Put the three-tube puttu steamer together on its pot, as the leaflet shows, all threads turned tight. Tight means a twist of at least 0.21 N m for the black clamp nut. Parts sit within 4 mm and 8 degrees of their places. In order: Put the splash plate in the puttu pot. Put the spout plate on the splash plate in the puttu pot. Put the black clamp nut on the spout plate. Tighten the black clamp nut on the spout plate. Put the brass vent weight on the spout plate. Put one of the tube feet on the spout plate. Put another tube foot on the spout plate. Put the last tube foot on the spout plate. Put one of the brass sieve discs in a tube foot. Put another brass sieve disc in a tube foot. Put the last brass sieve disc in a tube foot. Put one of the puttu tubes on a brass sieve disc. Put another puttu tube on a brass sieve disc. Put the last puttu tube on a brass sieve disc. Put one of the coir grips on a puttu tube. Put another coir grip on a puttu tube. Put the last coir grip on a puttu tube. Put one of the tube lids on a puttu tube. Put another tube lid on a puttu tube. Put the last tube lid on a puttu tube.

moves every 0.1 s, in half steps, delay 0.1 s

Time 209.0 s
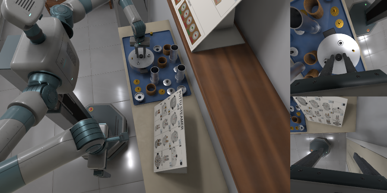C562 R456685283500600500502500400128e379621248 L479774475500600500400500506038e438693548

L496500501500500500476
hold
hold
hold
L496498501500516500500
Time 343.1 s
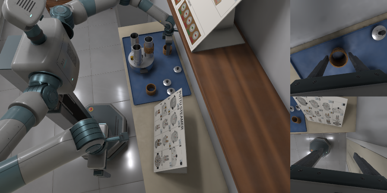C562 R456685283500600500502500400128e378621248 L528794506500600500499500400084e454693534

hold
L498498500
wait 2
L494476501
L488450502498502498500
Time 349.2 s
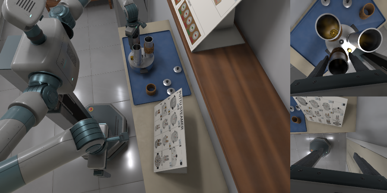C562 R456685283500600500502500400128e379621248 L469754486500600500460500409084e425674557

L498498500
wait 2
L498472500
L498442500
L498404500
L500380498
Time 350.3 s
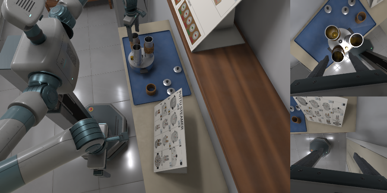C562 R456685283500600500502500400128e379621248 L470731483500600500460500409084e426664556

L539488395
L546500374
L549508362
L548514360e625490389
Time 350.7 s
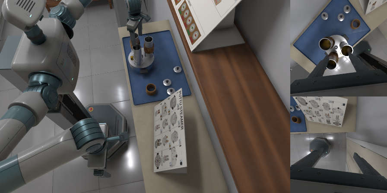C562 R456685283500600500502500400128e379621248 L477729466500600501460500409084e444661544

L544532370e608502397
L538554387e593518404
L534580400498502498500e580540412
L533600406e573554415
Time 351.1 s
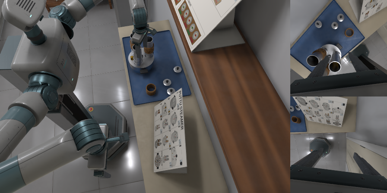C562 R456685283500600500502500400128e378621248 L484736447499600501459501409084e461662528

L534612410
L534616410
L532618411
L530618413
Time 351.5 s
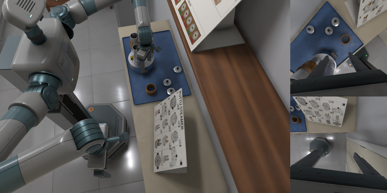C562 R456685283500600500502500400128e378621248 L489752434499600501459500409084e469669517

L529612419
L526604428
L520590443
L514580460e515550449
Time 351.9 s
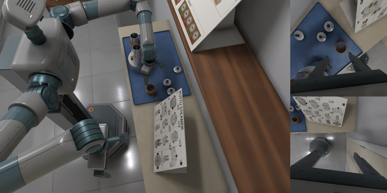C562 R456685283500600500502500400128e378621248 L494769421499600501459500409084e476681503

L509564478
L505550491
L499534496
L500524500
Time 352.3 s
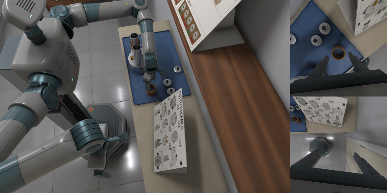C562 R456685283500600500502500400128e378621248 L496780417500600500459500409084e478689497

L498514502
hold
hold
hold
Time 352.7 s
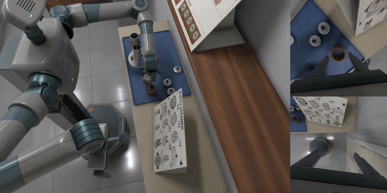C562 R456685283500600500502500400128e378621248 L496782417500600500459500409084e478690496

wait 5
L497522505
L497544505
L497560505
L498558502
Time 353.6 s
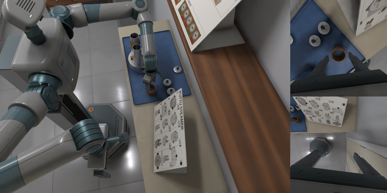C562 R456685283500600500502500400128e378621248 L496784417500600500459500409084e478692496

L498546502
L498532502
hold
hold
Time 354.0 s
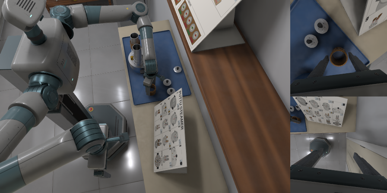C562 R456685283500600500502500400128e378621248 L496793417500600500459500409084e477697495

hold
hold
L498500500500500500471
hold
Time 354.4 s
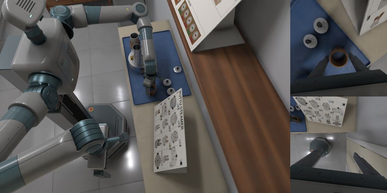C562 R456685283500600500502500400128e378621248 L496793417500600500459500409084e477697495

hold
L498498502
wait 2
L497478505
L495454509
L490424518
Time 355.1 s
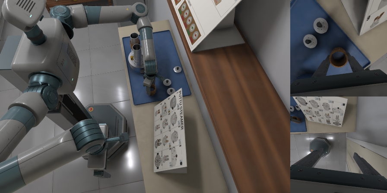C562 R456685283500600500502500400128e378621248 L495792417500600500459500409066e477696496

L482402531
L476386544
L473376552
L472372557e479416566
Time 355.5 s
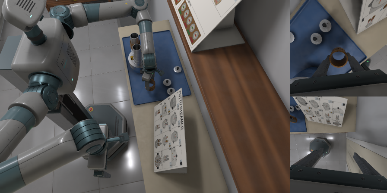C562 R456685283500600500502500400128e378621248 L494780420501600500459500409066e477689501

L470372559e477414562
L470370559e471416563
L470372557e467420563
L470370557e462420562
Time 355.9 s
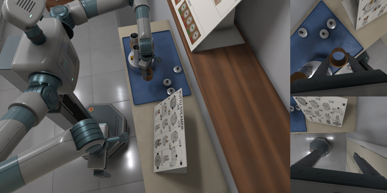C562 R456685283500600500502500400128e378621248 L489758430501600500459500409066e471673514

L470370557
L470370559
L468372559
L467386565
